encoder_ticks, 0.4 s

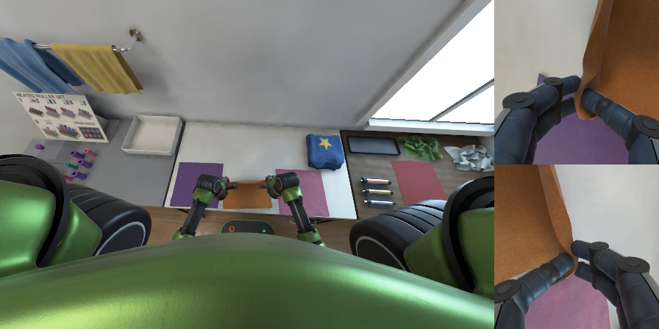R joints -18 -22 113 12 -92 16, 375 -99 879, 57 19 -80, 82 -7 57, 0, tips 0 -12 144, 12 3 147, -12 3 146. L joints -16 -26 116 12 -90 21, 357 129 878, 59 -10 -80, -80 -19 -57, 0, tips 0 12 145, 12 -4 147, -12 -3 146. Torso joints 748. Base. Head 3 66. Camera 90 3 1730, 41 2 -91, 5 -100 0
1838,1795,3338,2185,997,2225,0,0,-12,144,12,3,147,-12,3,146,1870,1747,3369,2183,1025,2286,0,0,12,145,12,-4,147,-12,-3,146,748,0,0,2048,2080,2798

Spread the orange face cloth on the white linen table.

1778,1680,3348,2151,1197,2203,0,0,12,132,12,-17,136,-12,-16,136,1785,1636,3369,2142,1226,2285,0,0,-13,131,12,18,136,-12,15,136,748,0,0,2048,2080,2798
